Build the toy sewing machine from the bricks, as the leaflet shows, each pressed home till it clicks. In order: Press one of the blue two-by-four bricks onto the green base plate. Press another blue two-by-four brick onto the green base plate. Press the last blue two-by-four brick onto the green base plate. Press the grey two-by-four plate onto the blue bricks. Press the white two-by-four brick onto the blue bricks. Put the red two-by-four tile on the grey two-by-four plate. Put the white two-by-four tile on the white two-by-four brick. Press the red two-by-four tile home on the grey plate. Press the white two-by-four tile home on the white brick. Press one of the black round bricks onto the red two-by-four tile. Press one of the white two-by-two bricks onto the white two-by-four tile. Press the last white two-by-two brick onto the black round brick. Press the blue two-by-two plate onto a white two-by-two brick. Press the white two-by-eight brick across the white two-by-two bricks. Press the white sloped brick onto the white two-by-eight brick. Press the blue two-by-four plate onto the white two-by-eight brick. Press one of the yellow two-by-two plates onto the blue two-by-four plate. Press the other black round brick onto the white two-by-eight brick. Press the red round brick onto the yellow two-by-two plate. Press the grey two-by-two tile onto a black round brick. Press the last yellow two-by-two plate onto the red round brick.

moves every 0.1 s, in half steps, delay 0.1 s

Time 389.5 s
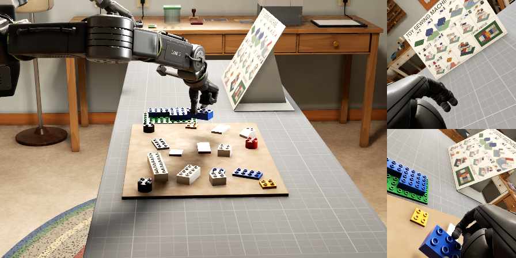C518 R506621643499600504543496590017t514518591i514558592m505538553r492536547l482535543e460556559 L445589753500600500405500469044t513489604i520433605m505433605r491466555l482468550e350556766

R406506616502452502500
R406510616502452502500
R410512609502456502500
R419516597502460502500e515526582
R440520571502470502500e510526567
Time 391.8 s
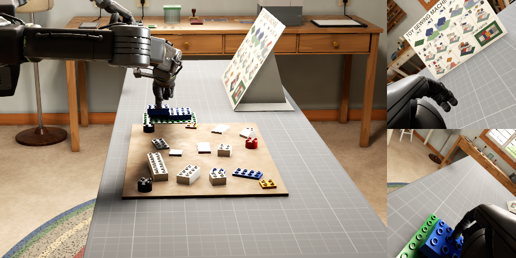C518 R477631679495600503491497600017t514518591i514558592m505538553r492536547l482535543e467567586 L445590753500600500405500469044t513489604i520433605m505433605r491466555l482468550e350556766

R502508502
R502504502
hold
hold
hold
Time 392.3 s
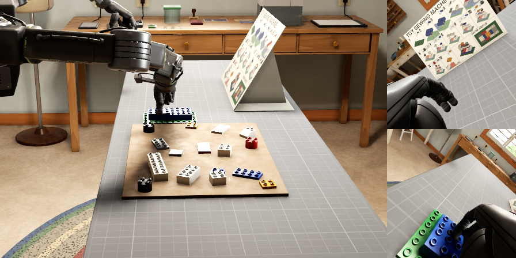C518 R478633680495600503491497600017t514518591i514558592m505538553r492536547l482535543e467568587 L445589753500600500405500469044t513489604i520433605m505433605r491466555l482468550e350556766

Rt500503499i501496499
R498498498t499500500i500499500
Rt500499500i500501500
Rt500498500i500502500
Rt500497500i500503500
Ri500504500
Ri499503500
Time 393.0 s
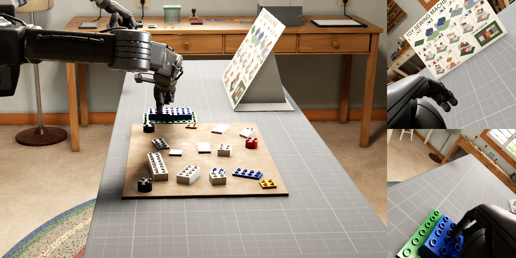C518 R478633680495600503491497600020t514516591i514559592m505538553r492536547l482535543e467568587 L445590753500600500405500469044t513489604i520433605m505433605r491466555l482468550e350556766

Ri499503500
hold
R500498498
R500492498
R498482498
R498478498t500501500m500499503r500500502l500499503
Rt500501499m500499506r500499503
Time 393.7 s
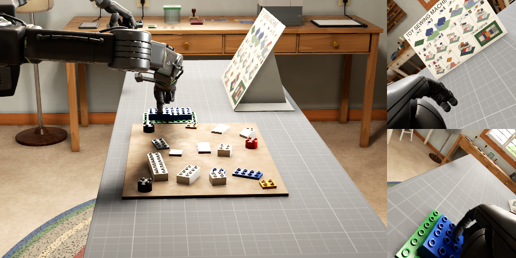C518 R478632680495600503491497600022t514515591i513563592m505538553r492536547l482535543e467567586 L445590753500600500405500469044t513489604i520433605m505433605r491466555l482468550e350556766

R498492498m500499506r500498506l501499505
Ri500499500m500500505r500500504
Rm500500504r500500503l500500503
Rr500500502
R500498498498500496500t500505500i501495500r500499503l500499502
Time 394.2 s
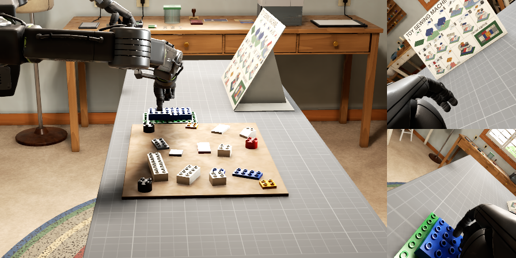C518 R478630680495600503491497600020t514516591i514562592m505537561r492535553l482534548e467567586 L445590753500600500405500469044t513489604i520433605m505433605r491466555l482468550e350556766

R504494498497500492500i501495500
R504494500495500490500i500495500
R502498500t500503500i500495500
R500500500498500496500i500495500
R498502498i501495500
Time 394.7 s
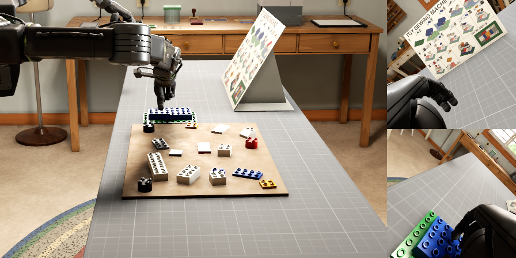C518 R479630680500600500491500600012t514522591i514556592m505536562r492534555l482533550e467564588 L445590753500600500405500469044t513489604i520433605m505433605r491466555l482468550e350556766

Rt501502500i501495500
R498502498t501503500i501495500
R498502498t500504500i500495500
R498502498t500504500i500495500
R498506498t500504500i501495500
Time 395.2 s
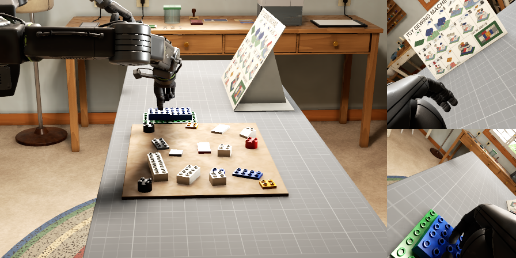C518 R479631680500600500491500600005t515525591i515549592m505536562r492534555l482533550e467565588 L445589753500600500405500469044t513489604i520433605m505433605r491466555l482468550e350556766

R498512498t500503500i501495499e500500504
R500520498t500504500
R500524498t500504500
R498528496t500504500i500499500
R498534496t500503501
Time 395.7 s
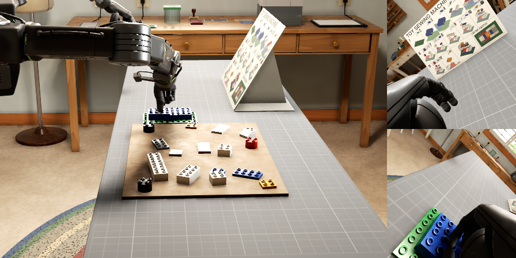C518 R479633680500600500491500600000t514531589i516543591m505536562r492534555l482533550e467565588 L445589752500600500405500469044t513489604i520433605m505433605r491466555l482468550e350556766

R498536498
Rt501502502
hold
R500530496
R498516496
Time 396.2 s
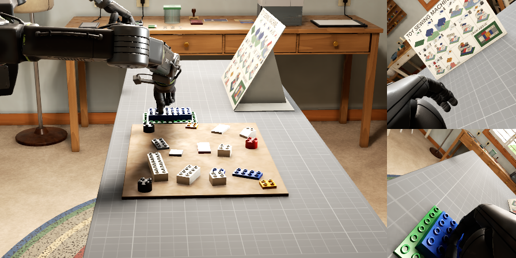C518 R479634680501600501491499600000t514534587i517542589m505536562r492534555l482533550e467566589 L445589752500600500405500469044t513489604i520433605m505433605r491466555l482468550e351556766

R498494496
R498482496i499502502
R498482498t500502502
Rt500499500i500499500
Rt501506496i502491495m500500499r500500499l500500499
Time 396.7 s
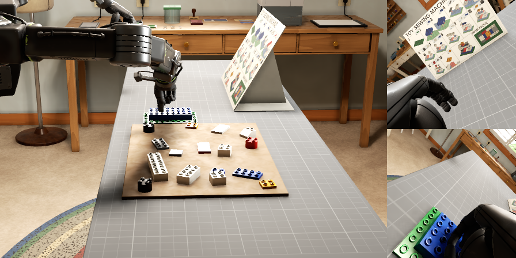C518 R479632680500600500491500600000t514534591i516545592m505537562r492534555l482533550e467565588 L445590753500600500405500469044t513489604i520433605m505433605r491466555l482468550e350556766

Rt503513490i504485489m500500497r500500497l501500498
Rt504519487i505482485
R500494498t503516490i504485488r500500499
R500488498t500501498i500501497m500500501r500500501l500500501
R499474492500504500500t499483502i498518501m500500502
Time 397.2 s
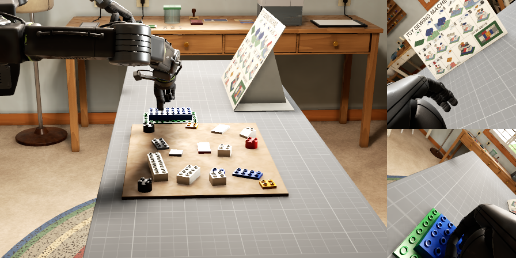C518 R479631680500600500491500600000t514535589i516542591m505537559r492534553l483533548e467565588 L445589753500600500405500469044t513489604i520433605m505433605r491466555l482468550e350556766

R500458480500512500500t498477502i497527501r500500502e498462480
R502452454500528500500t498477502m500500502l500500501
R503458420500552498500t499486500
R503472394502570500500t500494499
R500482380502578500500
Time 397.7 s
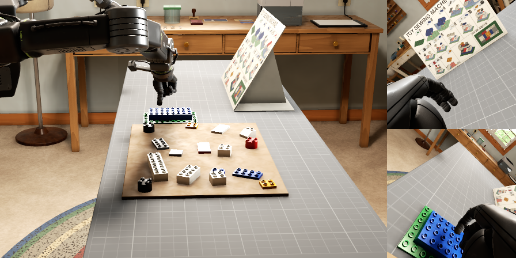C518 R480623668501600500518500598029t512511591i513569592m505536562r492534555l482533550e465552577 L445589753500600500405500469044t513489604i520433605m505433605r491466555l482468550e350556766

R501490378502582500500
R503494378502582500500
R506500380502584498500
R507508378502584498500
R506518380500580498500
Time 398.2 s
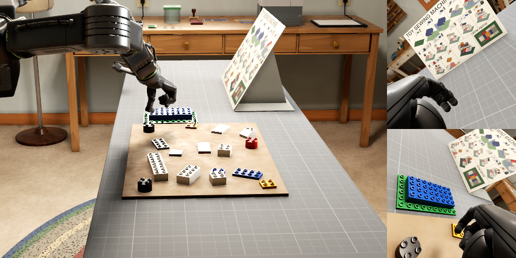C518 R481622642502600502571497570030t513510591i513569592m505536562r492534555l482533550e457553554 L445589753500600500405500469044t513489604i520433605m505433605r491466555l482468550e351556766

R504528386500576498500
R502532406500564498500e474528454
R502534428498550498500
R502528454498532500500
R500518476
